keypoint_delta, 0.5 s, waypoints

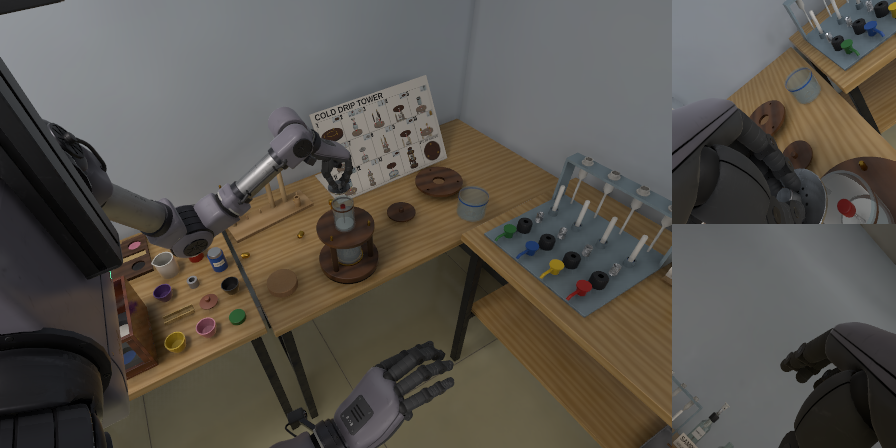R 66 586 262, 80 49 34, 35 -84 41, 96, tips 15 -12 123, 26 105 124, 5 106 125, -16 106 122, -40 102 103. L -55 640 831, 0 100 0, -88 0 -47, 7, tips 15 -35 124, 21 -57 125, 5 -58 125, -12 -43 56, -28 -40 51. Base. Camera 925, -7 69 72, 100 10 0

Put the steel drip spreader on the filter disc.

R500500501500500499501500499 L504501488507499501491499499t502486495i499508497m500507497r500500500l500500500 B500500500
